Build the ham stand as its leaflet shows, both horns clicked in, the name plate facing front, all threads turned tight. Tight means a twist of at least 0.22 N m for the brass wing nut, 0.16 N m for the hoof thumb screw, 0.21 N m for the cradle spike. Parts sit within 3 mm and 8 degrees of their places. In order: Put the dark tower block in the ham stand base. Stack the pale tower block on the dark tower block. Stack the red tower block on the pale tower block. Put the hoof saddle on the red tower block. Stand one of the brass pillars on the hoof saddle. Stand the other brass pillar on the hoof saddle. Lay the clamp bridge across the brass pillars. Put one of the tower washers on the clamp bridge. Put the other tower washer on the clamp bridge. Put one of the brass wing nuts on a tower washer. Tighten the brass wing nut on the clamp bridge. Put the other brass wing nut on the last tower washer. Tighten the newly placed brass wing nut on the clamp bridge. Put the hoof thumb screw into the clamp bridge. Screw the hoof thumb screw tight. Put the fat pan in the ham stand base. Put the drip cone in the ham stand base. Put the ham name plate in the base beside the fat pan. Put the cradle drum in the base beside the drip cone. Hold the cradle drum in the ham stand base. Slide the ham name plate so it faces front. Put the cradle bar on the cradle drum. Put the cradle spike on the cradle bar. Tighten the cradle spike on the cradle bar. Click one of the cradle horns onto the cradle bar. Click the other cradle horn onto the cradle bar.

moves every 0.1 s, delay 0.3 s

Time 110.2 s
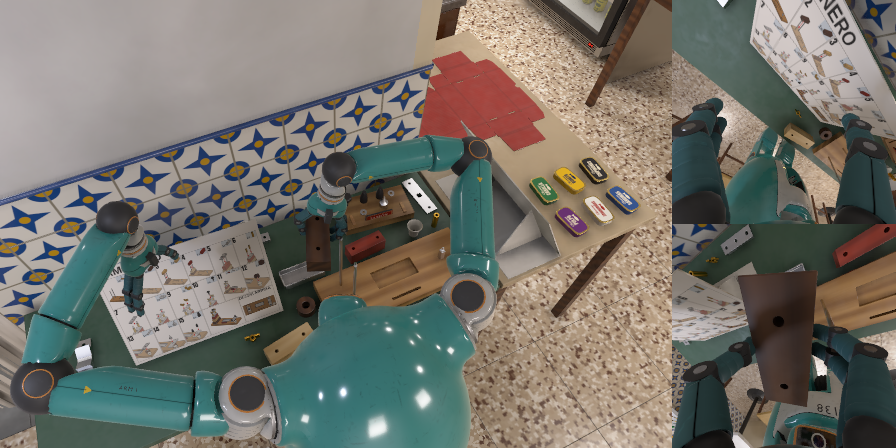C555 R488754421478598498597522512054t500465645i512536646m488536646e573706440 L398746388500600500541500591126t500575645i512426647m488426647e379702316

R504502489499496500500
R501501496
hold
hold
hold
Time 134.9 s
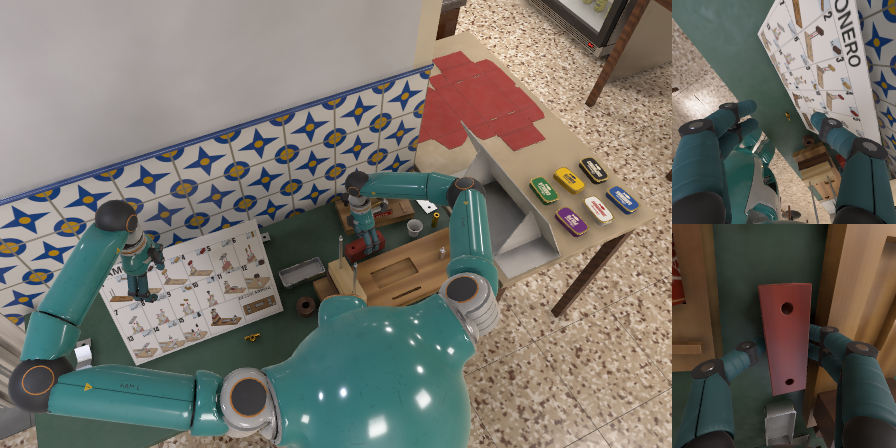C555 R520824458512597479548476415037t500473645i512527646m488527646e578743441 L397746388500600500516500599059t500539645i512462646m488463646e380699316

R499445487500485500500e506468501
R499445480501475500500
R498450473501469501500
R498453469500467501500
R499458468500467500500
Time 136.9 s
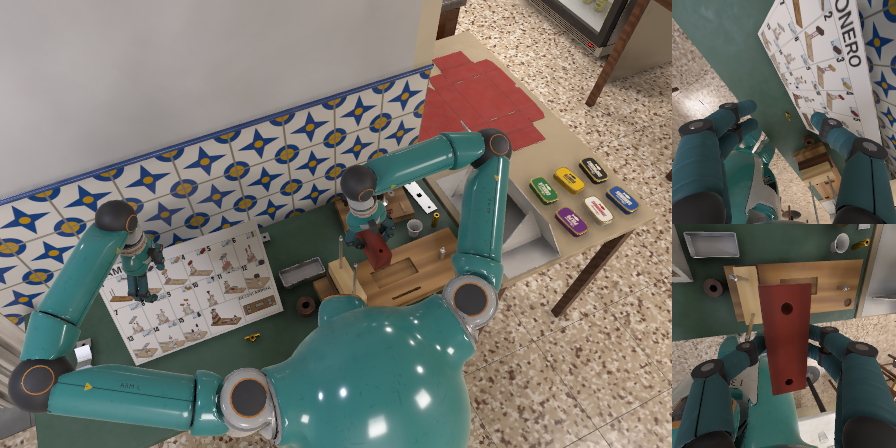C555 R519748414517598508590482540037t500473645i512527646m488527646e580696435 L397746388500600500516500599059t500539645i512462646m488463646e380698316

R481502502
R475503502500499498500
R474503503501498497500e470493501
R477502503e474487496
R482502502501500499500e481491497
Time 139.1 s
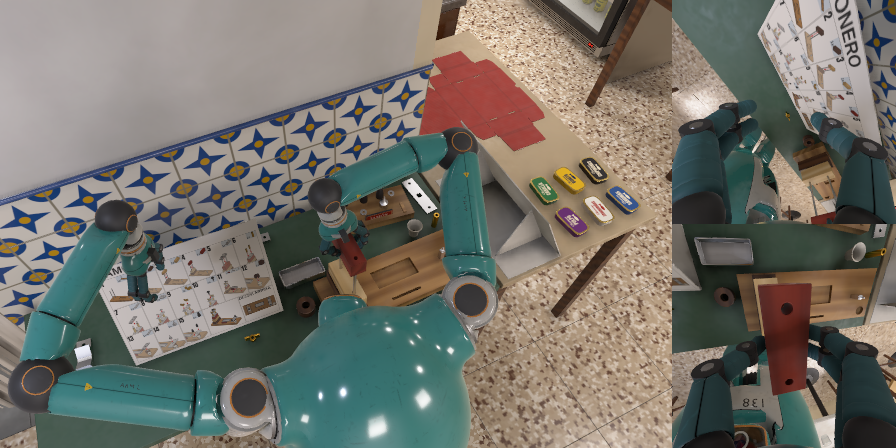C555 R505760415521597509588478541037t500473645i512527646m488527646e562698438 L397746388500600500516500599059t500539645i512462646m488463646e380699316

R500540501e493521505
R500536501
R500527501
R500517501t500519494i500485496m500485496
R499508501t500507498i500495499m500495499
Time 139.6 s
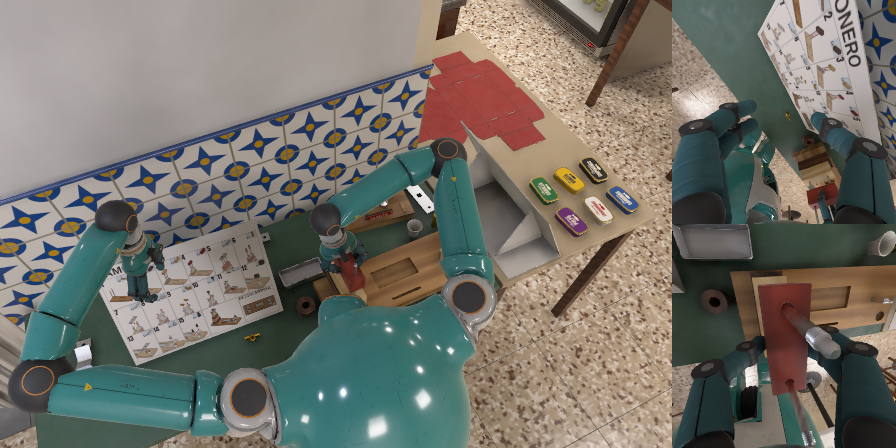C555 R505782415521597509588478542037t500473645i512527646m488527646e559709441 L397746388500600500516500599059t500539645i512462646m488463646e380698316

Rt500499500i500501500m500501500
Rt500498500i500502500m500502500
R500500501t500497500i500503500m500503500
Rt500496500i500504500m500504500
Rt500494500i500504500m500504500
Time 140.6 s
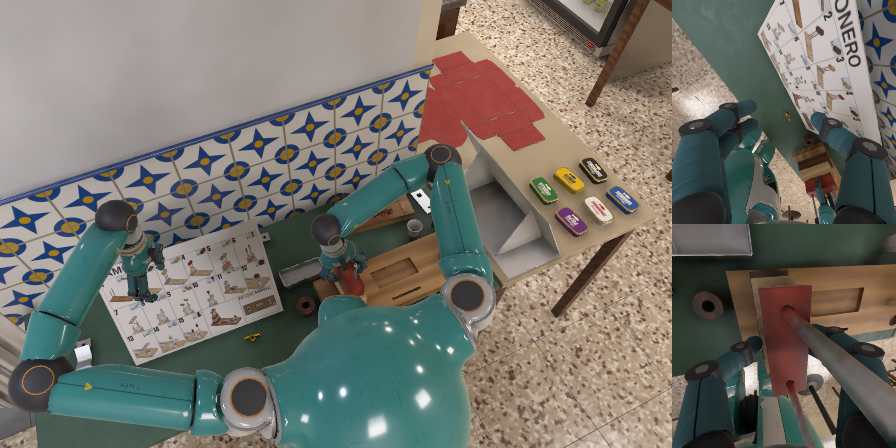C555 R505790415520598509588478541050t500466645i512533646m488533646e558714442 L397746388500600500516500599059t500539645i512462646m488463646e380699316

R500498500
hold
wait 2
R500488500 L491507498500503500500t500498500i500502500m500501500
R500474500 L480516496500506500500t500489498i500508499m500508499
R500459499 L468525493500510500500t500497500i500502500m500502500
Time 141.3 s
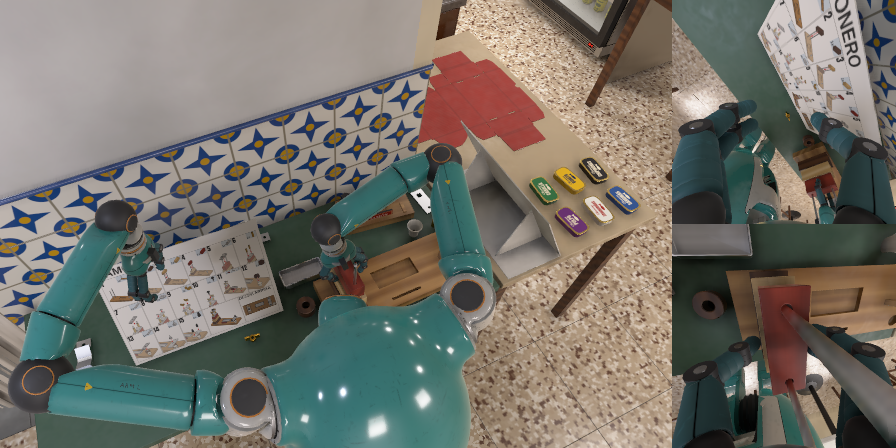C555 R505790415520598509588478542052t500465645i512534646m488534646e558714442 L397746388500600500516500599059t500539645i512462646m488463646e380699316

R504452501 L460531491500514500500t500488498i500510499m500510499
R518454510 L454536490500518500500t500503501i500499501m500499501
R533462520500503500500 L453537490500521500500
R546472528499512502500e562487486 L453538491500523501500
R551479531498522504500 L452538490500524501500i500498500
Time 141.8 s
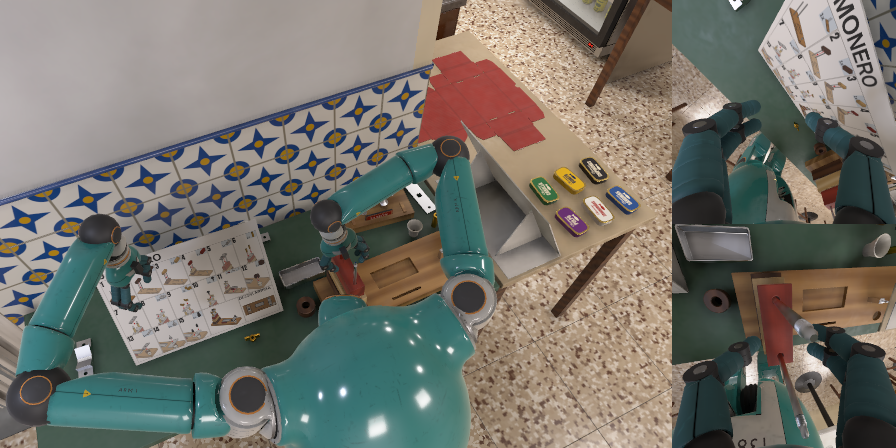C555 R506774416520598509588478541052t500465645i512534646m488534646e562705440 L385756386500600500530500595048t500532645i512467646m488467646e379702311

R550484530498527505500 L453537490500525501500
R548486529499530505500 L451538489500525500500e497510505
R545486527500531505500 L451538490500524500500e497511509
R545486526501531506500 L452538490501523501500e496514513
R545486526502530506500 L455540490500522501500
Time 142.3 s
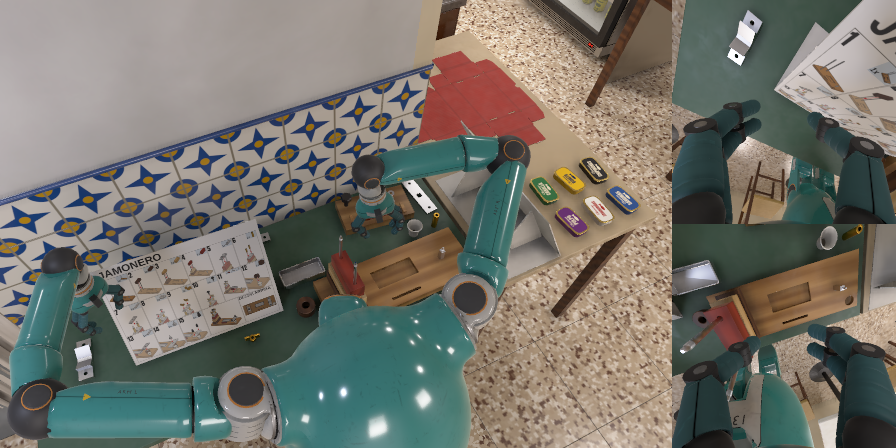C555 R528759430516599502597484516052t500465645i512534646m488534646e593700432 L359776381500600499566500575052t500535645i512466647m488466647e378709309

R545484527502530505500 L457541491500520501500
R545487527502528504500 L466547493500516500500
R543486526503524504500 L475546496500511500500
R535489520502517503500 L487537498500506501500
R525492514501511501500 L495527499
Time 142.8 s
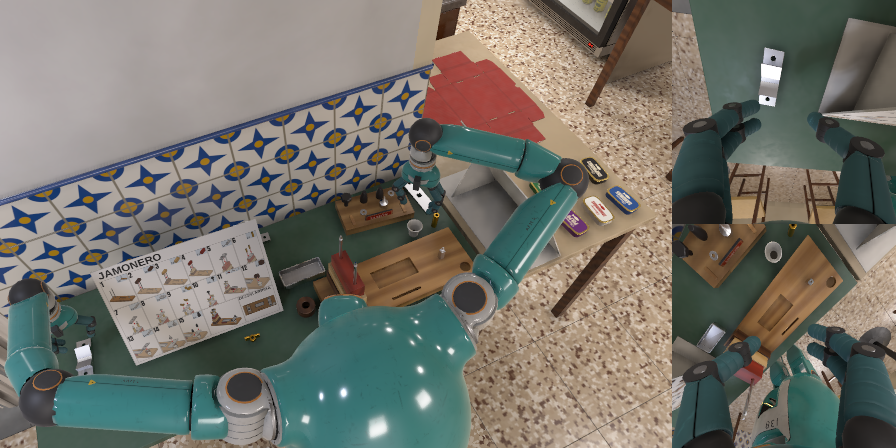C555 R552752444505600497592494460052t500465645i512534646m488534646e618701416 L334798375500600500591500542052t500535645i512466647m488466647e375718317

R513496507501505500500 L498514500
L500505501
hold
R499500500
hold
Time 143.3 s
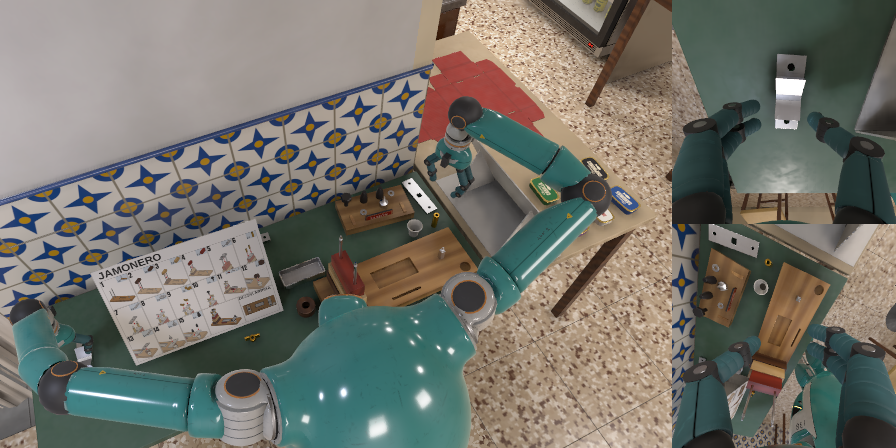C555 R568746454500600499577500436052t500465645i512534646m488534646e625702408 L327815374500600500595500533052t500535645i512466647m488466647e375728323

hold
L501508503
L502516505
L502524505500501499500
L501526504
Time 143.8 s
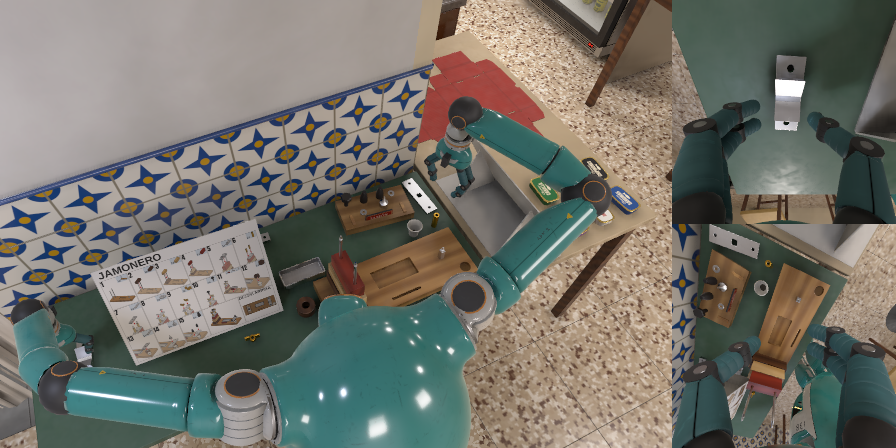C555 R568746454500600500577500436052t500465645i512534646m488534646e625702408 L327815374500600500594501533052t500535645i512466647m488466647e375728323

L501524502
L500517500
L500509500
hold
hold
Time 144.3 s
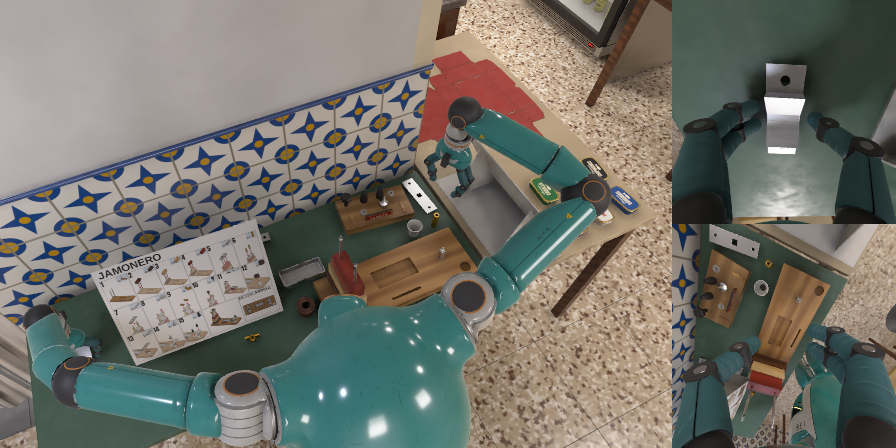C555 R568746454500600500577500436052t500465645i512534646m488534646e625702408 L328827376501600500595499532052t500535645i512466647m488466647e376736328

L500502500500500500500t500496500i500504500m500504500
Lt500488500i500512500m500512500
hold
Lt500488500i500511500m500511500
Lt500492497i500506498m500506498
Lt500483494i500512496m500513496
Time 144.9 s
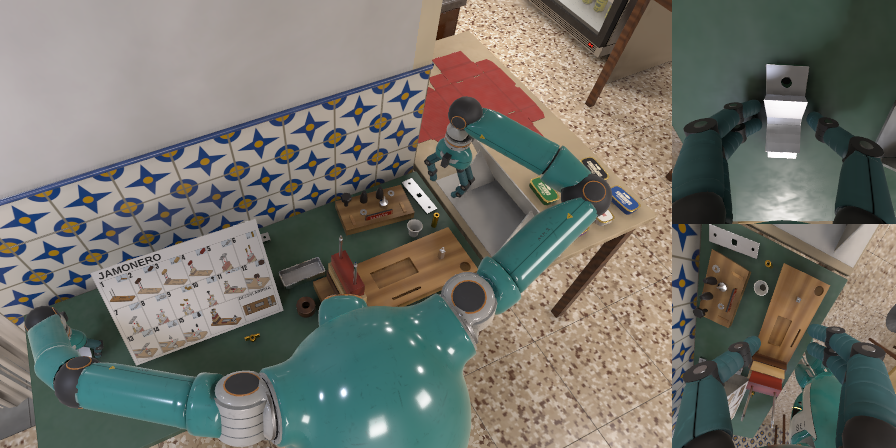C555 R568747454500600500577500436052t500465645i512534646m488534646e625702408 L328828376500600500595500532046t500533645i512469647m488469647e376737329

Lt500475489i500518493m500519493
Lm500518494
Lt500475490i500519493m500520493
Li500519494
hold
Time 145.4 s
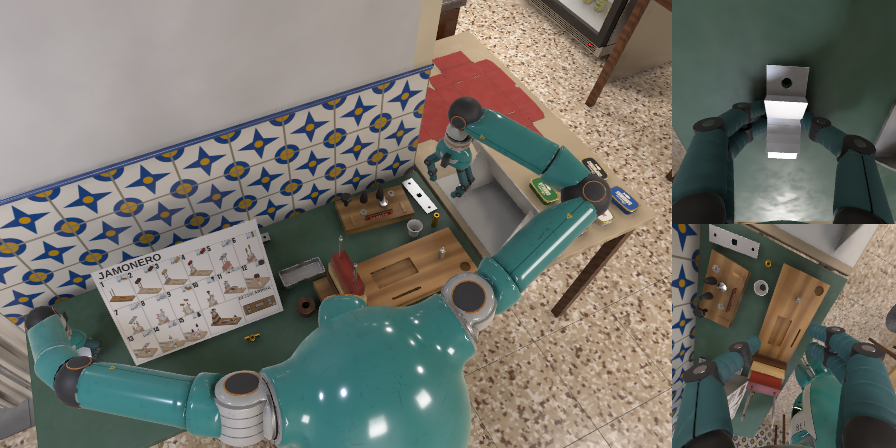C555 R568747454500600500577500436052t500465645i512534646m488534646e625702408 L328828376500600500595500532032t500525645i512476646m488476646e376737329

L501500499
L501490500
L500475500
L499456500e497470489
L501445500
L501438500
L502436501
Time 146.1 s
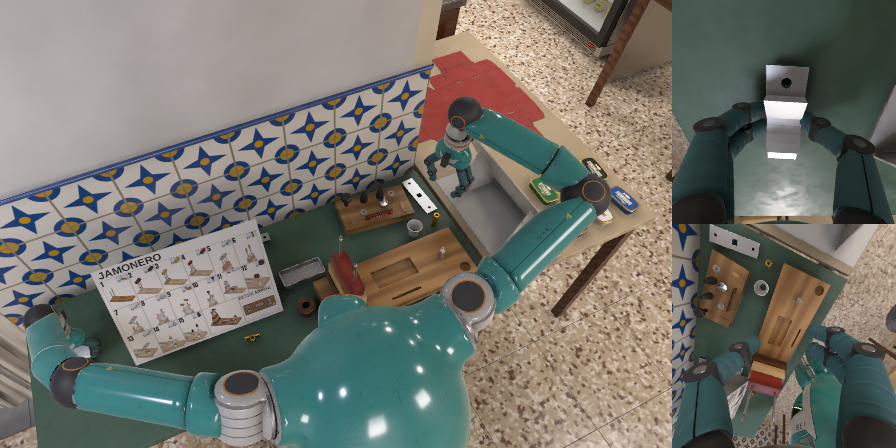C555 R567746454500600500577500436052t500465645i512534646m488534646e625702408 L328824376500600500595500532032t500525645i512476646m488476646e375734327

L510438500
L521443500500499500500
L537453500
L550468499500499499500
L558479499500499499500
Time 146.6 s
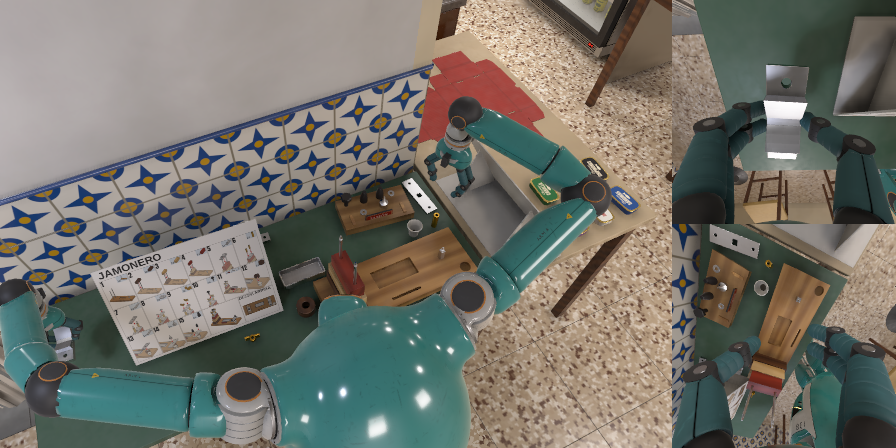C555 R568746454500600500577500436052t500465645i512534646m488534646e625702408 L330792376500600500595500532032t500525645i512476646m488476646e376717319

L562485500
L564488500499499500500
L565489500499498499500
L564489500500498499500
L564488499
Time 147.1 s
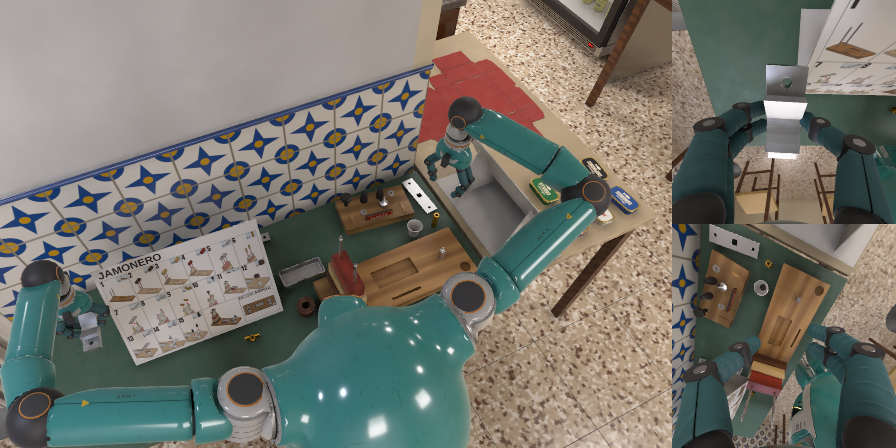C555 R568746454500600500577500436052t500465645i512534646m488534646e625702408 L359774375499600500594501534032t500525645i512476646m488476646e379707302

L563488500500499499500e502493504
L564489501e502493512
L565489503500499499500e500492521
L565490506499498499500e498495531
L562486511e501490539
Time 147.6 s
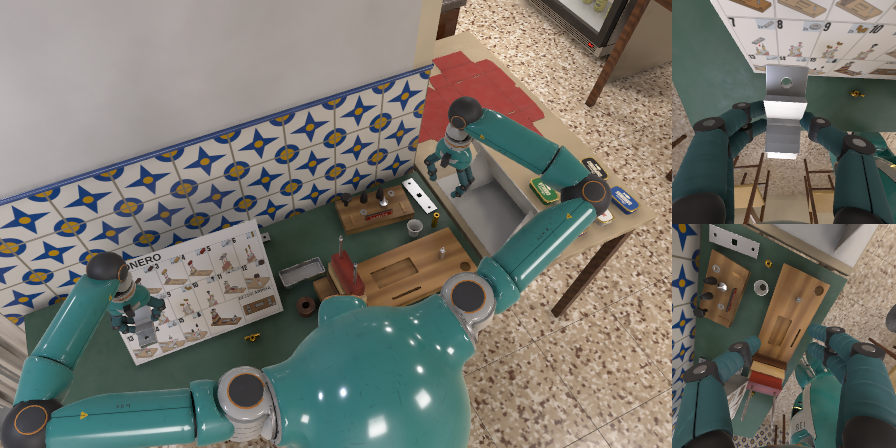C555 R568746454500600500577500436052t500465645i512534646m488534646e625702408 L390769375498600500593502536032t500525645i512476646m488476646e380705301

L562489514
L562487518500499499500
L562487520500498499500
L561488521e523484561
L561488521500499499500e530483559
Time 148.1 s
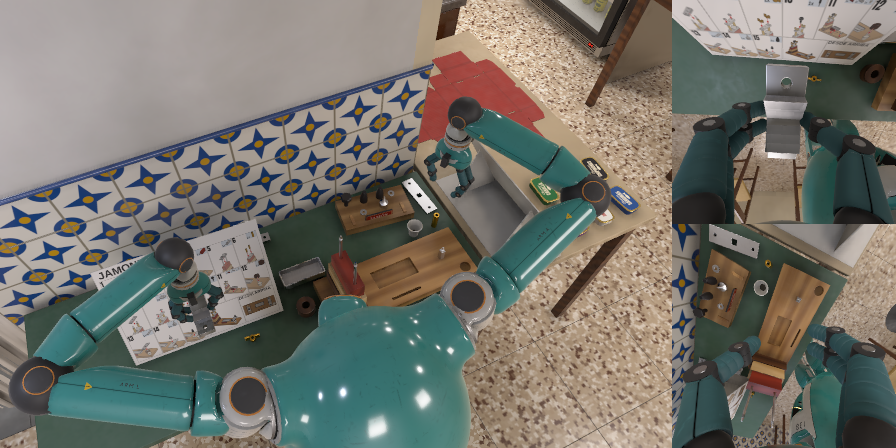C555 R568747454500600500577500436052t500465645i512534646m488534646e625702408 L423763379498600499593502538032t500525645i512476646m488476646e380700319

L560488521500499499500e535484555
L560488521500499499500e540486552
L560488520e544487547
L560487520500499499500e548488542
L557489519e549490536
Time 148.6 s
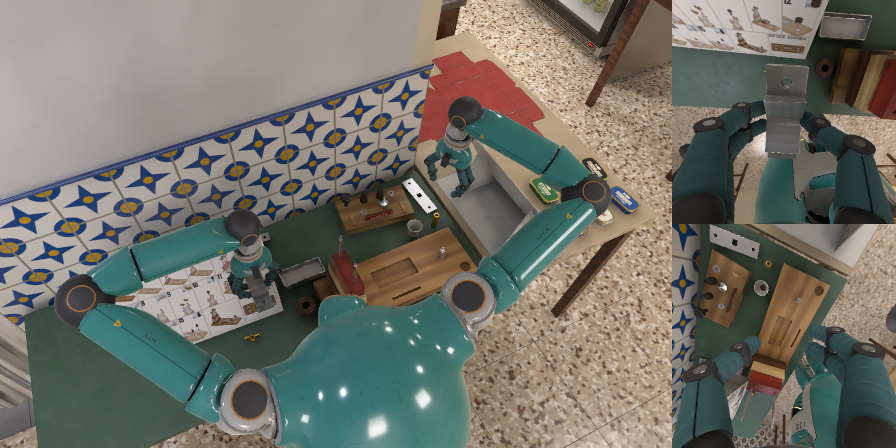C555 R568746454500600500577500436052t500465645i512534646m488534646e625702408 L456756390498600499592502540032t500525645i512476646m488476646e393692352

L551494518e545494529
L539498514
L525503509
L511504504
L503501501
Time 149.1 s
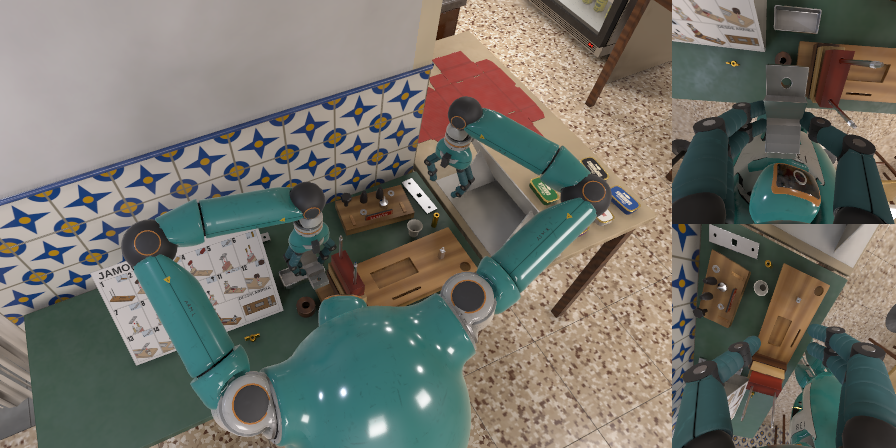C555 R568746454500600500577500436052t500465645i512534646m488534646e625702408 L486751401498600498591503542032t500525645i512476646m488476646e418686374

hold
hold
hold
L507500507
L515501514501500501500
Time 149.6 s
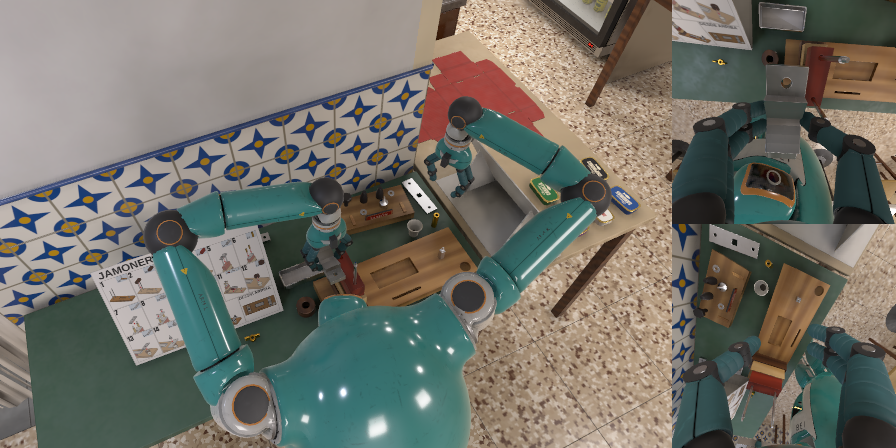C555 R568746454500600500577500436052t500465645i512534646m488534646e625702408 L493752403498600498591502542032t500525645i512476646m488476646e424687377

L522502521
L526502524501501501500
L522504519501501501500
L514506512
L506507506
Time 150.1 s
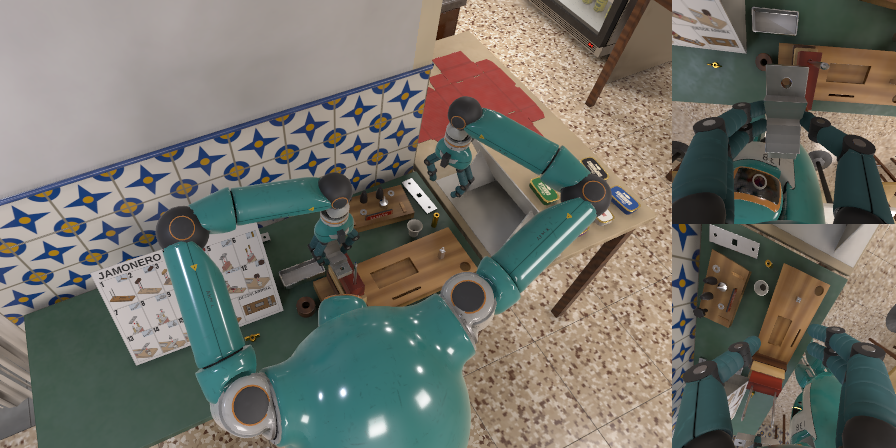C555 R568746454500600500577500436052t500465645i512534646m488534646e625702408 L499753409498600499591503542032t500525645i512476646m488476646e431688381

L502507502
L500508500
L500509500
L500509500
L500509500
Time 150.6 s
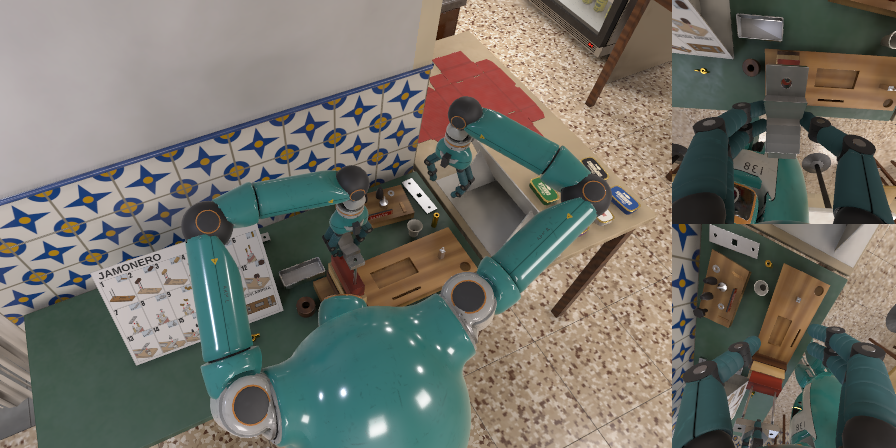C555 R568746454500600500577500436052t500465645i512534646m488534646e625702408 L505756415497600500591503541032t500525645i512476646m488476646e439690385

hold
hold
L500500500
hold
L500502500
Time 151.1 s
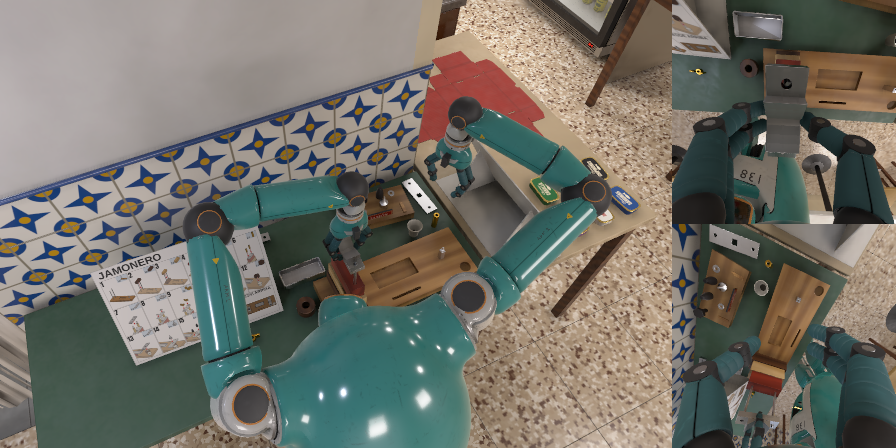C555 R568746454500600500577500436052t500465645i512534646m488534646e625702408 L506761415497600500591503541032t500525645i512476646m488476646e439692386

L500509500
L500518500
L500528500
L500533500e502513506
L500533500
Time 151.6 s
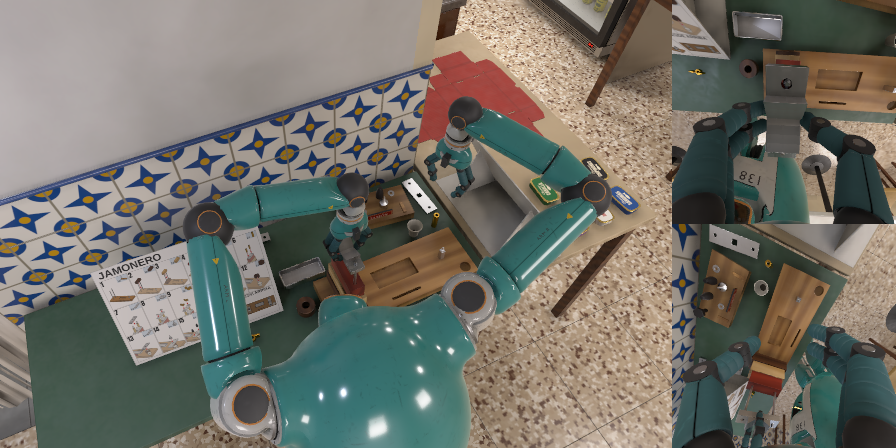C555 R568746454500600500577500436052t500465645i512534646m488534646e625702408 L506762415497600500591503541032t500525645i512476646m488476646e439693386

L500530500
L500522500
L500515500t500482494i500515495m500515495
L500507500t500494499i500505499m500505499
Lt500501500i500499500m500499500
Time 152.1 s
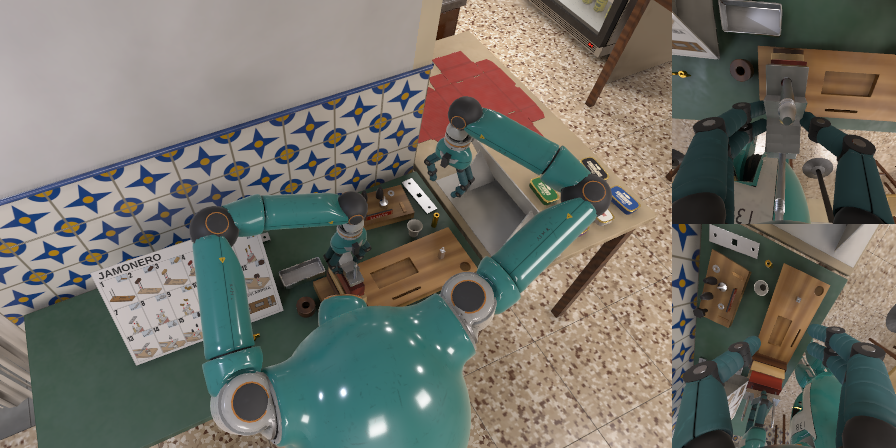C555 R568746454500600500577500436052t500465645i512534646m488534646e625702408 L505778415497600500591503541032t500525645i512476646m488476646e439701390

Lt500502500i500498500m500498500
Lt500503500i500497500m500497500
Lt500504500i500496500m500496500
Lt500505500i500495500m500495500
hold
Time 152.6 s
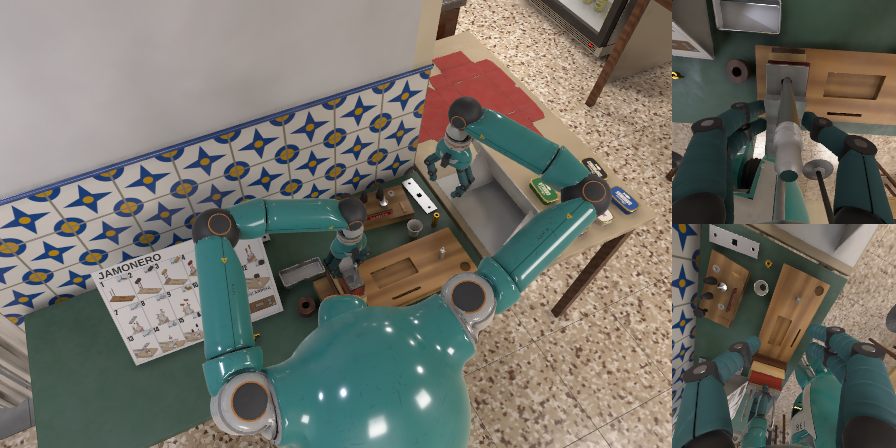C555 R568746454500600500577500436052t500465645i512534646m488534646e625702408 L505782415497600500591503541036t500527645i512474646m488474646e440703390

Li500497500m500497500
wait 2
L500499500
L500498500
L500498500
hold
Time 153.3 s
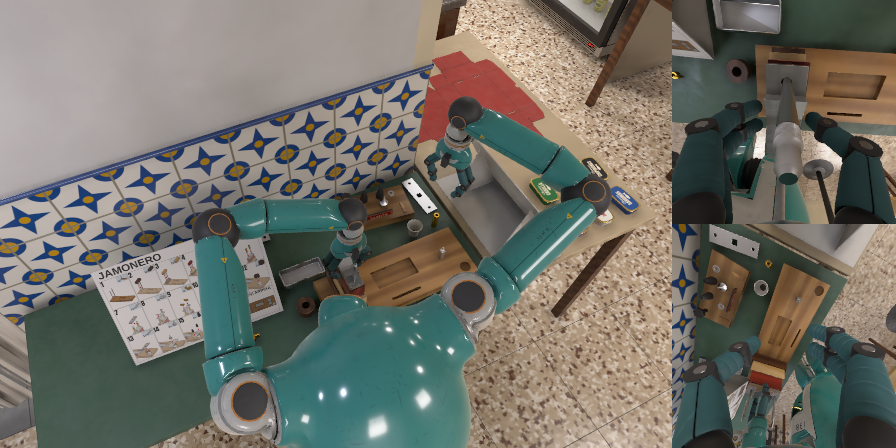C555 R568746454500600500577500436052t500465645i512534646m488534646e625702408 L506783415497600500591503541047t500533645i512468646m488468646e440703390

hold
R502509505t500503500i500496500m500496500 L500487500
R503520510t500504500i500495500m500495500 L498475500
R505532516500499499500 L489466498500498500500
R506540520500498499500t500504500i500495500m500495500 L478464495500496500500
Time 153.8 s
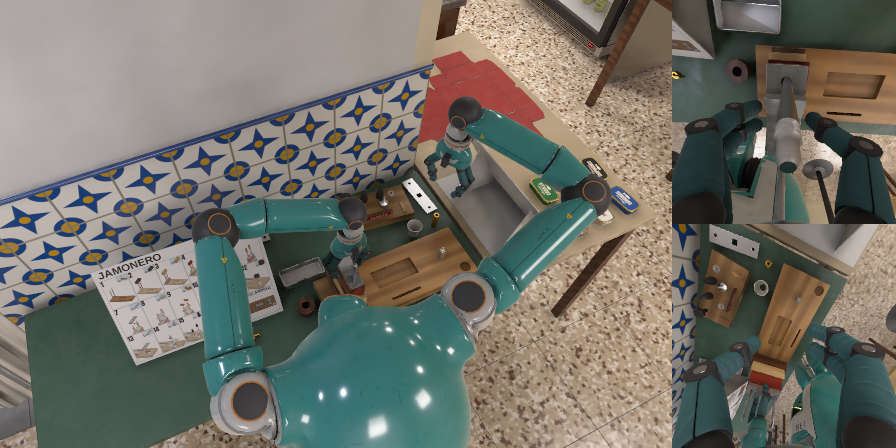C555 R568746454500600500577500436052t500465645i512534646m488534646e625702408 L506782415497600500591503541047t500533645i512468646m488468646e440702390

R507547524500498499500t500504500i500495500m500496500 L461469491500492500500
R508549525500497499500m500496500e494508513 L447479488500488500500
R509551525500497499500t500500501i500499500m500500501e491509514 L440486486499485500500e448488469
R508550526500497499500t500506499i500495499m500495499 L438488486499484500500e450490464
R509550525500497499500t500502500i500499500m500499500 L441489486500483500500e454493461
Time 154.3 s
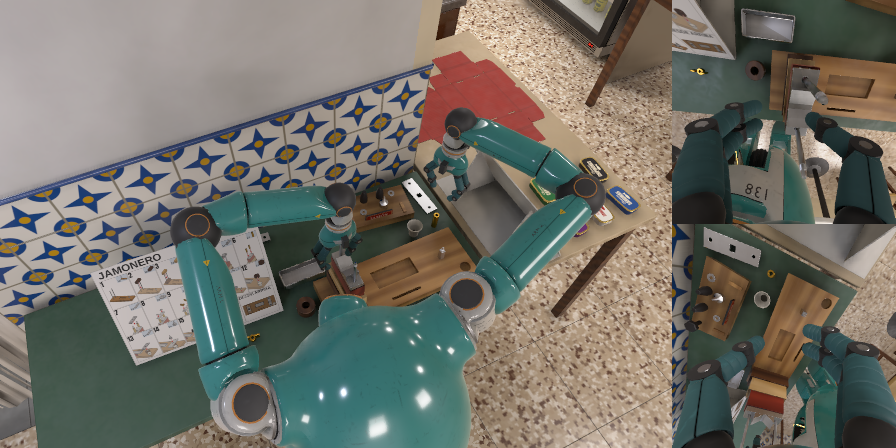C555 R570764463501600499578499438040t500470645i512528646m488528646e624705412 L496766413497600501589502546047t500533645i512468646m488468646e430693384

R508550524500497499500t500506499i500495499m500495499 L443490486500483500500e458496460
R507548520t500500501i500501501m500501501 L445491487499483500500e462499459
R506544516501499499500t500499501 L445490487499482500500e466501458
R504531511501499500500 L446488487500482500500e471500456
R502525505m500501500 L445491486499482500500e473504456
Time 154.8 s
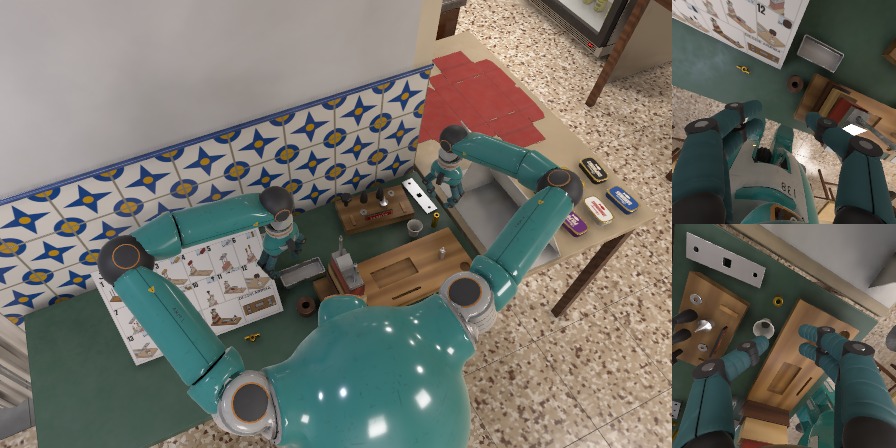C555 R575792476503600497582496442032t500475645i512524646m488524646e618712421 L465759405498600500571501570047t500533645i512468646m488468646e404689364

R500511503501500500500i500501500 L444489487500483500500e477504455
R500503501 L443489487500483500500e481505455
L441490486500483500500e484507456
L440488486500483501500
R500501499 L442491486499485501500
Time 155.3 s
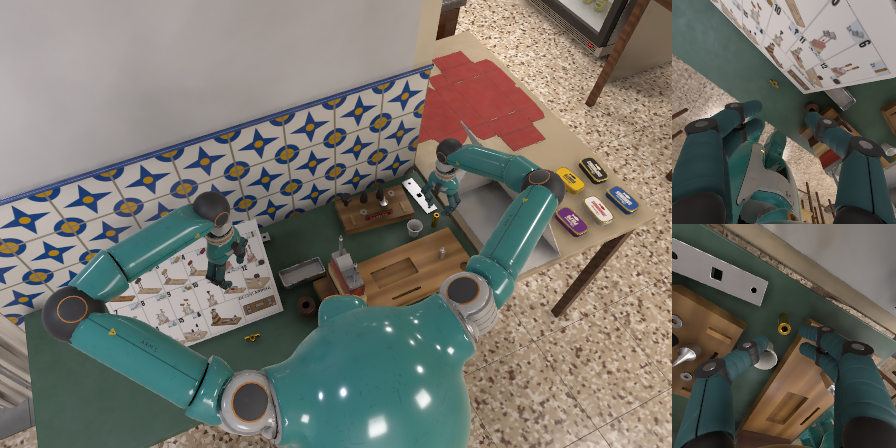C555 R576808481503600497583496444034t500474646i512524647m488525647e613719426 L435753398500600500544500590047t500533645i512468646m488468646e388690339

L448491487500488500500
L460492490500492500500
L472494493500495501500
L486497497
L496499499500499501500
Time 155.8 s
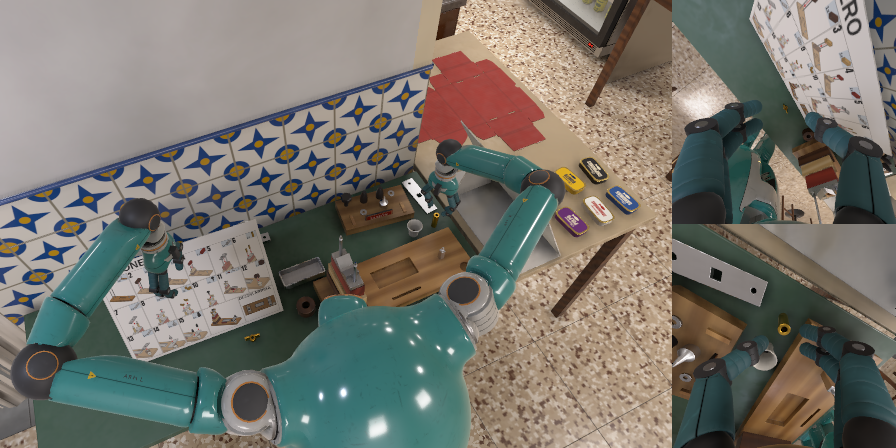C555 R576808481504600498582496444034t500474646i512525647m488525647e613719426 L405748390501600500517500599047t500533645i512468646m488468646e382695319

hold
hold
R500508500
R500516500
R500524500
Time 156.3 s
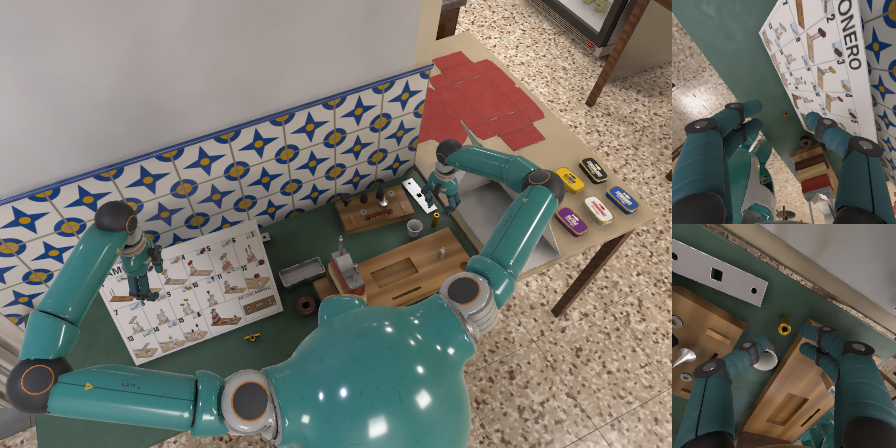C555 R576808481503600498582496444034t500474646i512525647m488525647e613719426 L397746388500600500512500599047t500533645i512468646m488468646e382696315

R500526500
R500523500
R500516501
R500509500
hold
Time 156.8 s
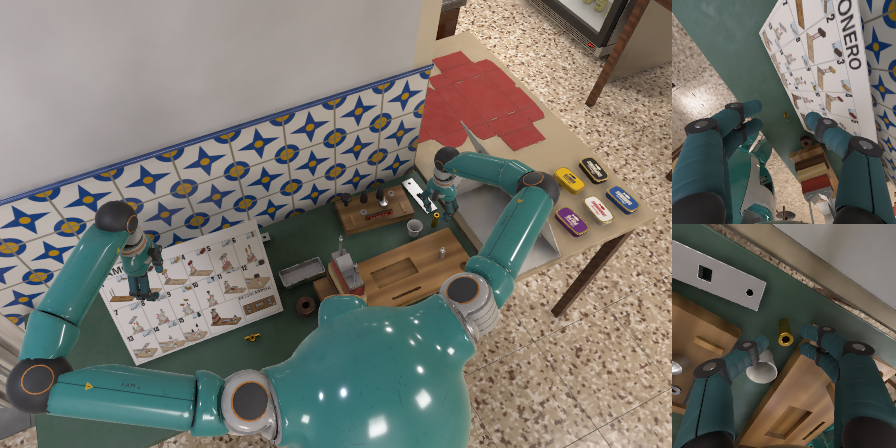C555 R576817481503600497582496444034t500474646i512525647m488525647e612723428 L397746388500600500512500599047t500533645i512468646m488468646e382696315

hold
Rt500505500i500495500m500495500
Rt500512500i500487500m500488500
Rt500513500m500488500
Rt500503499i500497499m500497499
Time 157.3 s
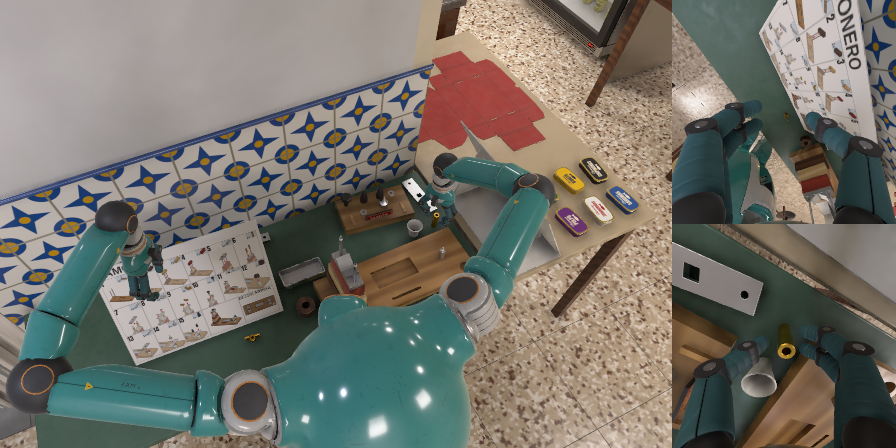C555 R576821481503600498582496444034t500474646i512525647m488525647e611725429 L397746388500600500512500599047t500533645i512468646m488468646e382696315

Rt500511496i500491497m500491497
Rt500503499i500497499m500497499
Rt500512496i500490497m500491497
Rt500516493i500487495m500486495
Rt500520490i500485493m500484493
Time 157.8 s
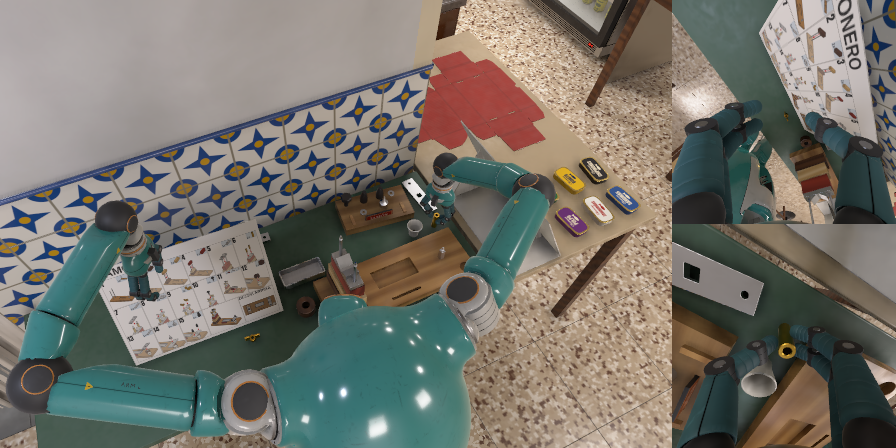C555 R576821481503600498582496444009t500487644i512513646m488514646e611725429 L397746388500600500512500599047t500533645i512468646m488468646e382696315

Rt500518491i500486494m500485494
Rt500516492i500488495m500487495
Rt500515493
Rt500514494i500489496m500488496
R500498500t500513494i500490496m500489496
R500489500
R499477500t500512495i500491497
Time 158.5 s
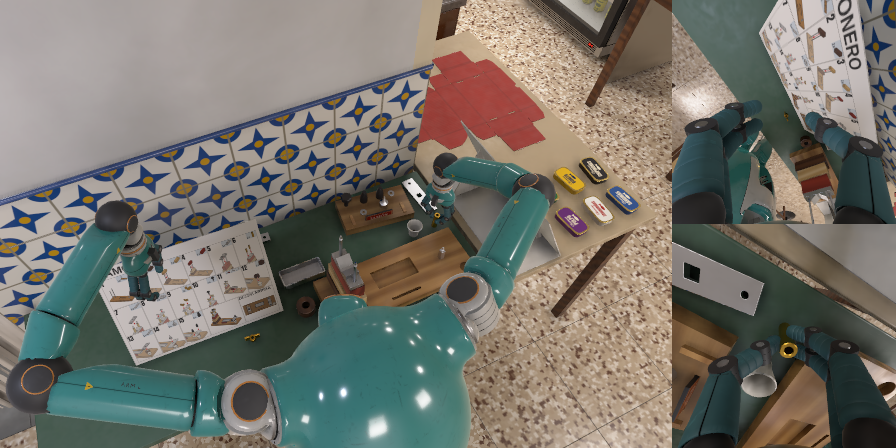C555 R576821481503600498582496444005t500489644i512511645m488512646e611725429 L397746388500600500512500599047t500533645i512468646m488468646e382696315

R497463497t500511495m500490496
R494453492
R486450484i500491496
R479453476t500511495
R472460469t500510495i500492496m500491496
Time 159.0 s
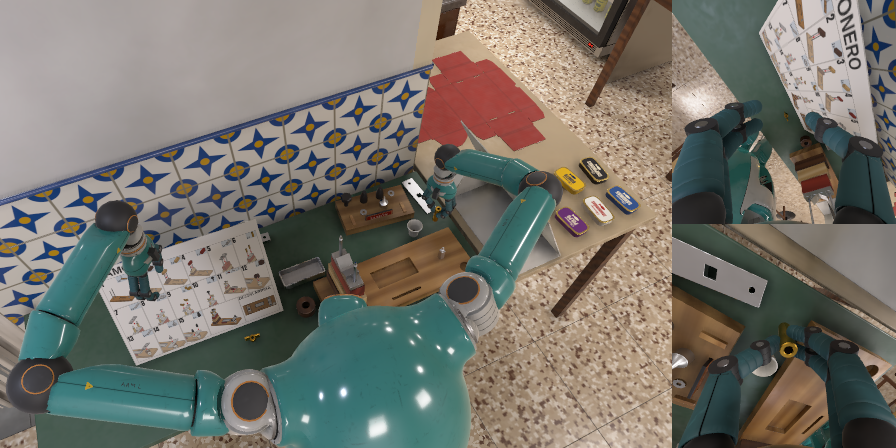C555 R576809480503600498582496444006t500489644i512511646m488512646e613721427 L397746388500600500512500599047t500533645i512468646m488468646e382696315

R467466465
R465469462499501500500
R465470461
R464471462t500513495i500491497m500490496e494488502
R464471462498500500500t500514494i500490496m500489496e489488506
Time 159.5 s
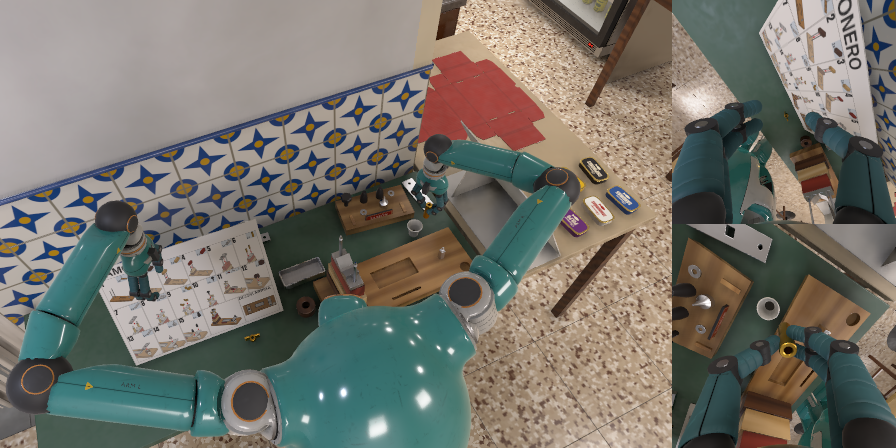C555 R562787465504600499582496443006t500488644i512511646m488512646e617711421 L397746388500600500512500599047t500533645i512468646m488468646e382696315

R464471462e486488508
R464470461499501500500t500513494
R465471461t500511495i500491497m500489496
R465472462
R464471462499500499500t500510495i500492497m500491496
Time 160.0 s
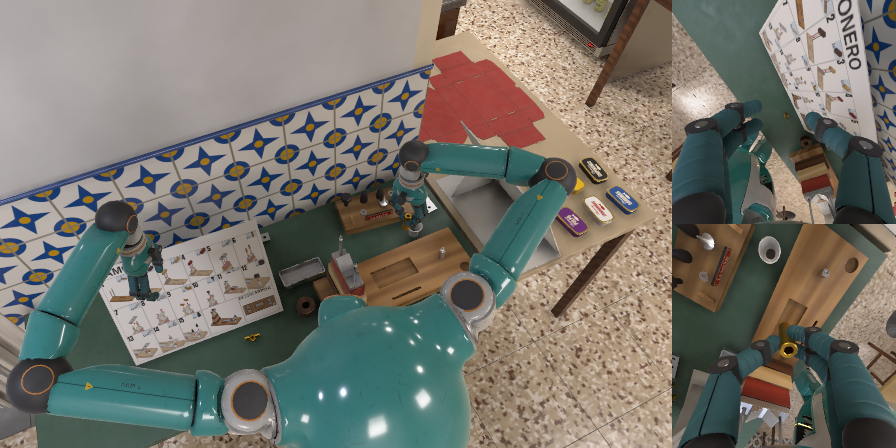C555 R543771444504600498582496443006t500489644i512511646m488512646e613705422 L397746388500600500512500599047t500533645i512468646m488468646e381696315

R464471462499501499500t500509496e466479512
R464470461i500493497
R465470461t500509496m500492497
R467473464
R471478468
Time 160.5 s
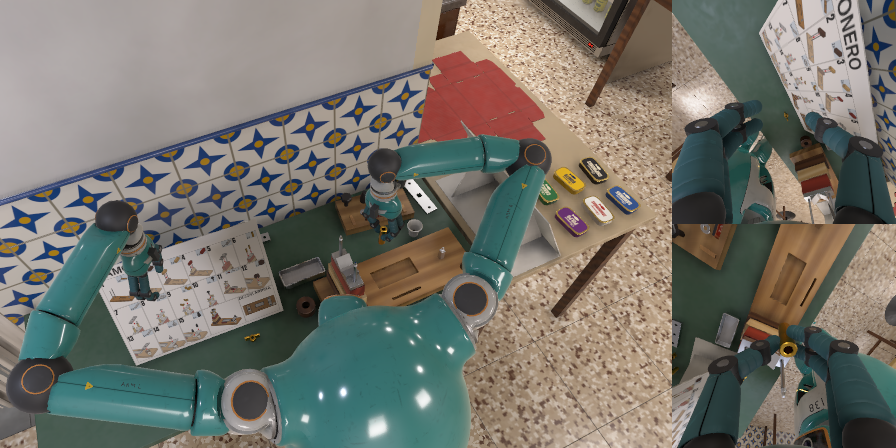C555 R525755424505600498581495441006t500489645i512511646m488512646e599697429 L397746388500600500512500599047t500533645i512468646m488468646e381696315

R477487475
R484495483
R492500491499500500500
hold
R500500500
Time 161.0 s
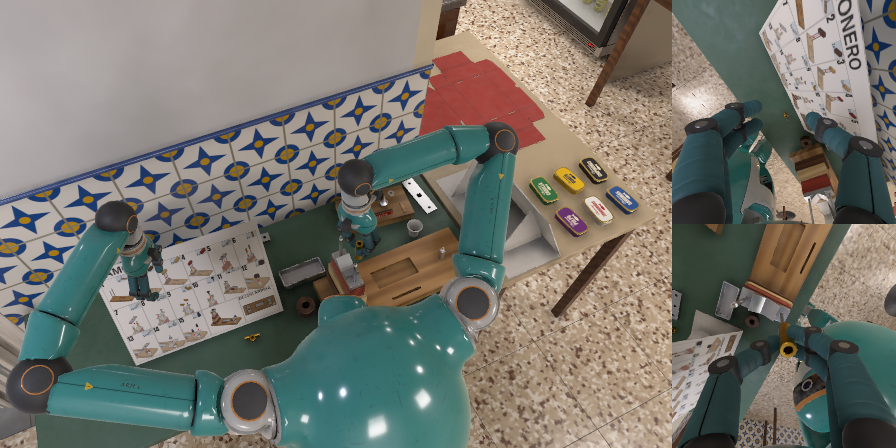C555 R510744407505600498581495441006t500488645i512511646m488512646e580687431 L397746388500600500512500599047t500533645i512468646m488468646e381696315

hold
hold
R500506502500499499500
R500512503501498498500
R500512502
